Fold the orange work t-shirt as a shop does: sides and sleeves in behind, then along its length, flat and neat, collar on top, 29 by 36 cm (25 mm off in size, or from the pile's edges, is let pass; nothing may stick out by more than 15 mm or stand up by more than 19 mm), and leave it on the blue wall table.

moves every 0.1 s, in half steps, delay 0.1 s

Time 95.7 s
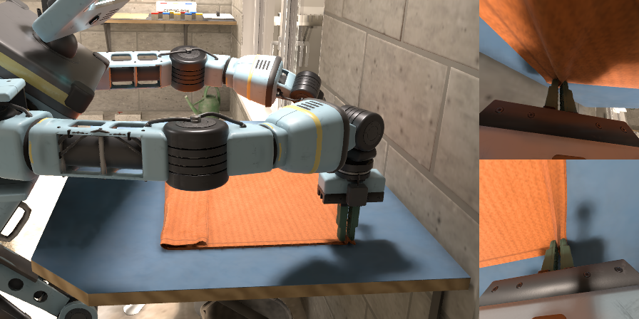C520 R551627483501600500599499512007e484571446 L567624624543579544428501569006e468572610

hold
hold
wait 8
L496506503500498502500
R500506500 L480490501497488507500
R498504500498500502500 L463470498492480511500
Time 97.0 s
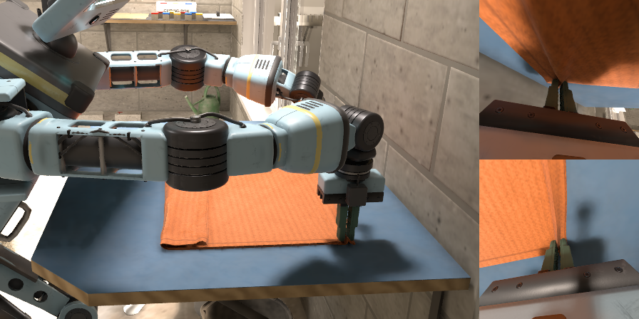C520 R551627483501600500599499512007e484571446 L566624624542579545427500568006e468572610

R496500499 L457452495489476510495
R492494499 L454448493489476510500
R488484498 L454450493489476510500
R484478499 L454452493487476508500
R481476497 L454454493487476506500
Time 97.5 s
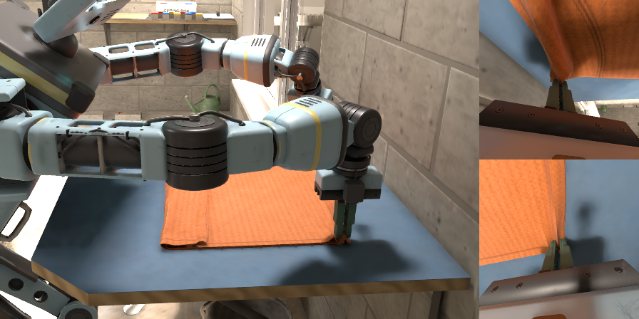C520 R549624482500600499599500512006e483570444 L554612623525586544414499550004e466563614

R482476499 L455452495487476506500
R483478497 L456454493489476506500
R483480497 L455454495487476506500
R481480497 L455456495487476506500
R482482499 L455456495487476504500
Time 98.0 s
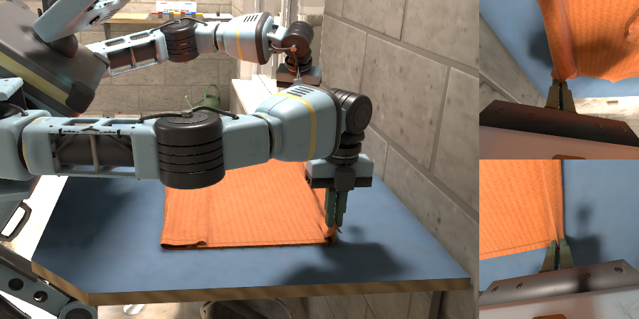C520 R545618482500600500599500512006e482567439 L542599621511592537405500530004e462555620

R482484499 L454458493487476504500
R483486497 L455460495487476504500
R483488497500500498500 L454466493486476500500
R482490499501500496500 L454470493485476496500
R482492499501502494500 L456478491485478494500
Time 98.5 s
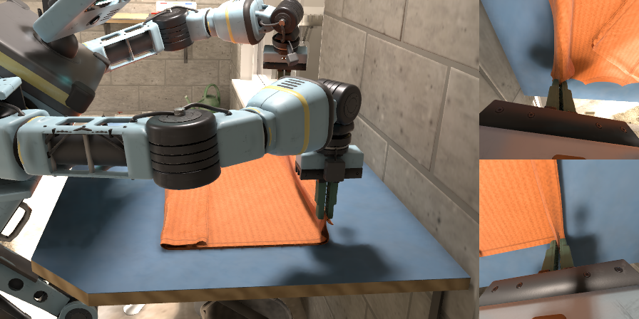C520 R540614481501600500599499512006e480565434 L530589619503596526400501508004e457550627

R484494499501500494500 L460486490487480494500
R491498497501500496500 L475492496491486497500
L492498499
R500502500
hold
